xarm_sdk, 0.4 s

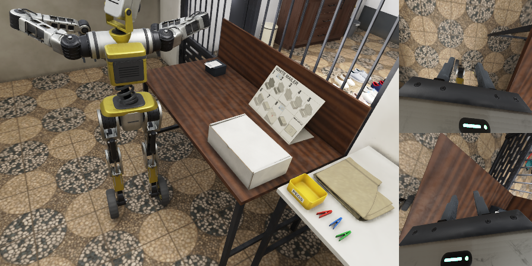R 418 -296 994, 42 -24 -88, 69 -55 47, 37. L 343 152 1022, 17 0 -98, 1 -100 0, 50. Base. Camera -1319 181 1824, 69 -33 -64, -37 -93 8
right.set_servo_cartesian([418.4, -296.2, 994.1, 151.6, -3.7, 53.6])
right.set_gripper_position(286)
left.set_servo_cartesian([343.1, 151.6, 1021.8, 179.8, -10.1, 0.7])
left.set_gripper_position(385)
base.move(0.0, 0.0, 0.0)

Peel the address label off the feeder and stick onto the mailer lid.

right.set_servo_cartesian([409.8, -387.0, 968.0, 142.3, -0.4, 39.8])
left.set_servo_cartesian([343.2, 151.5, 1021.9, 179.9, -10.1, 0.7])
base.move(-0.1, 0.0, 0.0)
